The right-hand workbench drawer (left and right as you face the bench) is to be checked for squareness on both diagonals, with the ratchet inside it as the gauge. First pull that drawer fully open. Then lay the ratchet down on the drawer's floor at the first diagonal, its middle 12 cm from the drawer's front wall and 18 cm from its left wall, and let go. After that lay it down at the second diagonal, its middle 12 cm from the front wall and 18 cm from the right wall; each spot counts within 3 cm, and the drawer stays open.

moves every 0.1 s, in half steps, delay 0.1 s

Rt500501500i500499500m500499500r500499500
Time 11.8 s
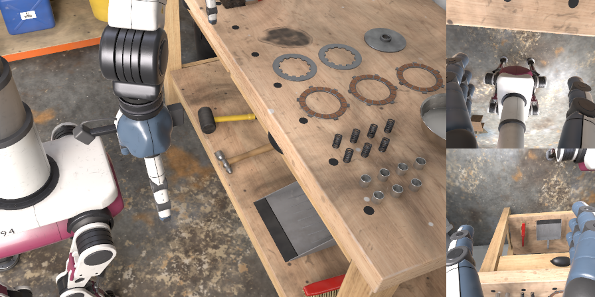C547 R473650374500600500463500593126t500425645i523574647m500574647r477574647e472527420 L490643496500600500537500407126t500576645i523426647m500426647r477426647e434544535

R502504504504502498500t500509500i500491500m500491500r500491500
R509508509508506496500t500512500i500488500m500488500r500488500
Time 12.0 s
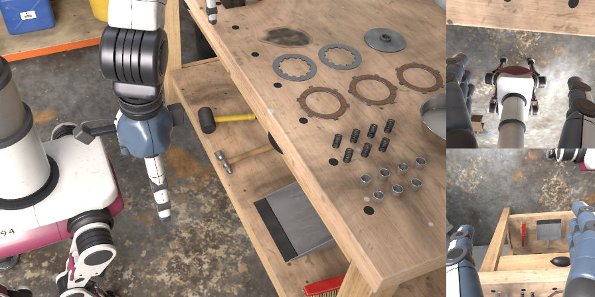C547 R474650374500600500463500593126t500425645i523573647m500573647r477573647e472527420 L490643496500600500537500407126t500576645i523426647m500426647r477426647e434544535

R515516519514512493500t500511500i500489500m500489500r500489500
R520524527521516491500t500509499i500490499m500490499r500490499
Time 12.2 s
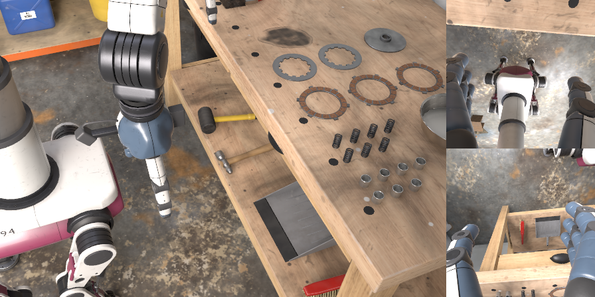C547 R475651375502600504466497594112t500434646i523564647m500564647r477564647e473527419 L490643496500600500537500407126t500576645i523426647m500426647r477426647e434544535

R522530533525518490500t500507499i500489499m500489499r500489499
R524532535527522488500t500506500i500489500m500489500r500489500
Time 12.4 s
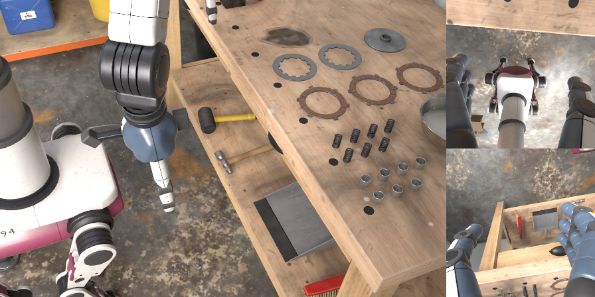C547 R477654379506599512472490595102t500438645i523558647m500558647r477558647e474528415 L490643497500600500537500407126t500576645i523426647m500426647r477426647e434544535

R526532538529522486500t500506500i500488500m500488500r500488500
R526532538531522486500t500507500i500487500m500487500r500487500
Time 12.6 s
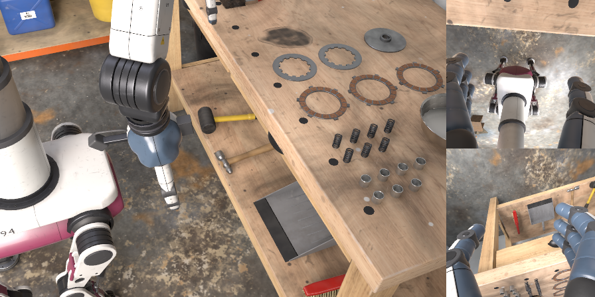C547 R480658383512597521480481596093t500441645i523552647m500552647r477552647e476530409 L490643496500600500537500407126t500576645i523426647m500426647r477426647e434544535

R524532537531522486500t500508500i500488500m500488500r500488500
R524534537529522486500t500509500i500488500m500488500r500488500
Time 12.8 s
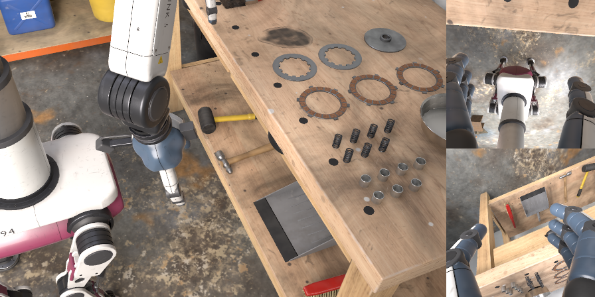C547 R483661387518593531486471595082t500444645i523544647m500544647r477544647e478533403 L490643496500600500537500407126t500576645i523426647m500426647r477426647e434544535

R526534538529522486500t500510500i500488500m500488500r500488500
R526534538529522488500t500510500i500490500m500490500r500490500
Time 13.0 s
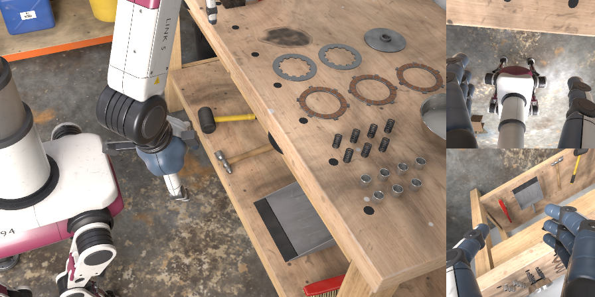C547 R486665391526589539492462592071t500449645i523538647m500538647r477538647e480537397 L490643496500600500537500407126t500576645i523426647m500426647r477426647e434544535

R524534539529522488500t500511500i500495500m500495500r500495500
R524534539529522486500t500510500i500496500m500496500r500496500
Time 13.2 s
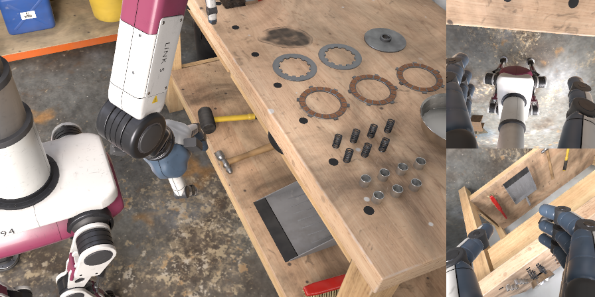C547 R489668396533583545498453588059t500454645i523532647m500532647r477532647e481542391 L490643496500600500537500407126t500576645i523426647m500426647r477426647e434544535

R524534539529522486500t500511500i500498500m500498500r500498500
R524534539529522486500t500504500i500499500m500499500r500499500
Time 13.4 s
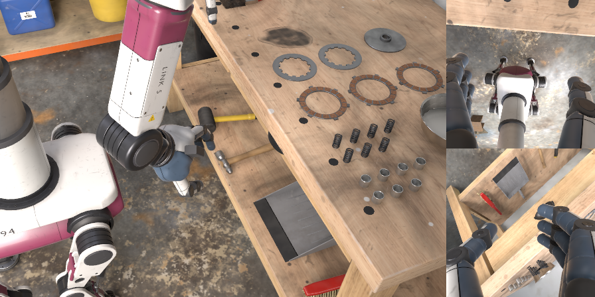C547 R492672400541576551502443582053t500460645i523530647m500530647r477530647e482549386 L490643496500600500537500407126t500576645i523426647m500426647r477426647e434544535

R525534541529522486500t500506498i500496499m500496499r500496499
R525534541529522486500t500504499i500499500m500499500r500499500
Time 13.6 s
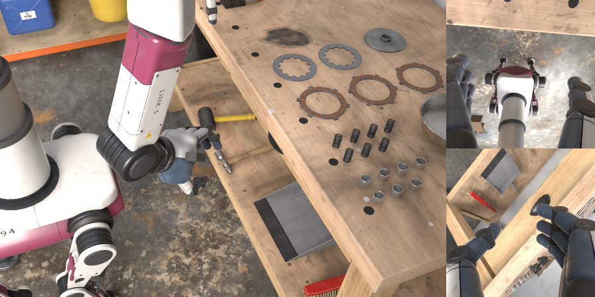C547 R495675405549568555506435576048t500463645i523529647m500529647r477529647e483556381 L490643496500600500537500407126t500576645i523426647m500426647r477426647e434544535

R524536539529522488500t500505500
R525536541531522488500t500507499i500498500m500498500r500498500
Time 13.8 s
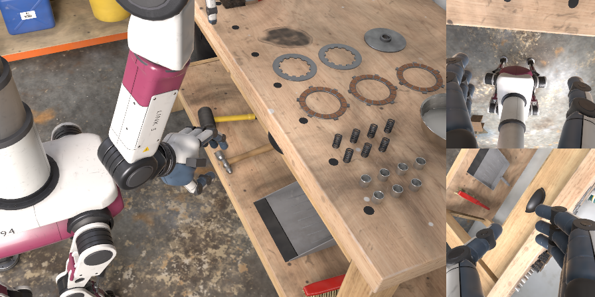C547 R498679409556559558508427568044t500466644i523528646m500528646r477528646e483564378 L490643496500600500537500407126t500576645i523426647m500426647r477426647e434544535

R525536541531522486500t500503500i500501500m500501500r500501500
R525534541529522486500
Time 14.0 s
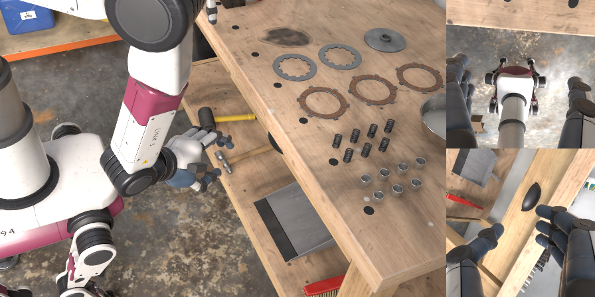C547 R501682413563550559510419558041t500469644i523528646m500528646r477528646e482573376 L490643496500600500537500407126t500576645i523426647m500426647r477426647e434544535

R523534541529522488500
R523536543529522488500
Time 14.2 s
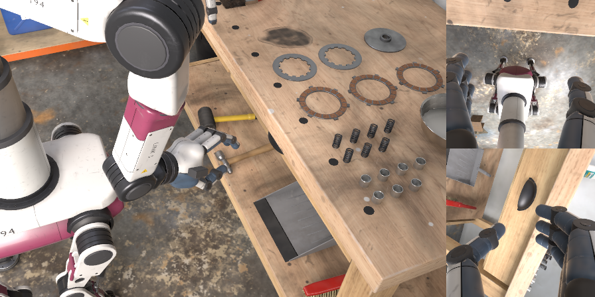C547 R504686417571541558510413548041t500470644i523528646m500528646r477528646e481583376 L490643496500600500537500407126t500576645i523426647m500426647r477426647e434544535

R523536543529522488500
R525536545529522488500
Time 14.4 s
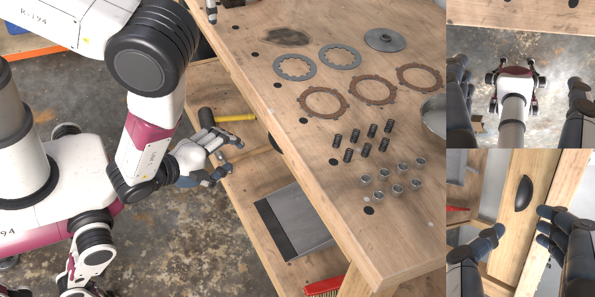C547 R507689422577531556510408537041t500470644i523529646m500529646r477529646e479592378 L490643496500600500537500407126t500576645i523426647m500426647r477426647e434544535

R525536545529522486500
R523538547529522486500
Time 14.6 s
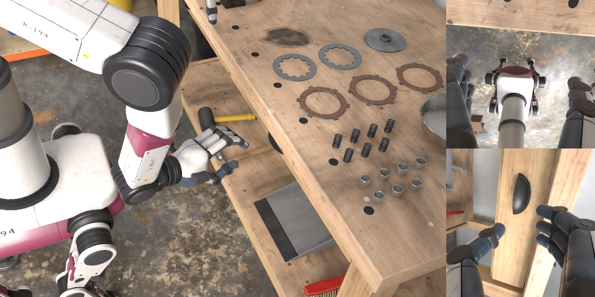C547 R510693426583521552508404526041t500470644i523529646m500529646r477529646e476601381 L490643496500600500537500407126t500576645i523426647m500426647r477426647e434544535

R521536545527522488500
R521532541527520490500
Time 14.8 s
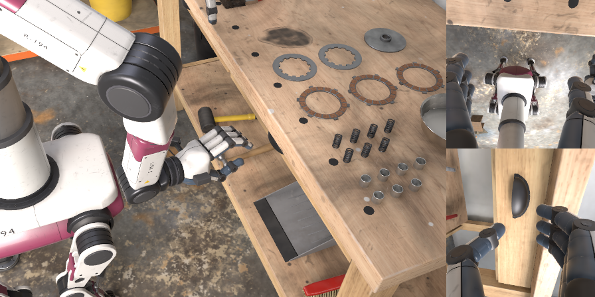C547 R513697430588512547505401516041t500470644i523529646m500529646r477529646e472610385 L490643496500600500537500407126t500576645i523426647m500426647r477426647e434544535

R516526535522516493500
R512520527516512495500
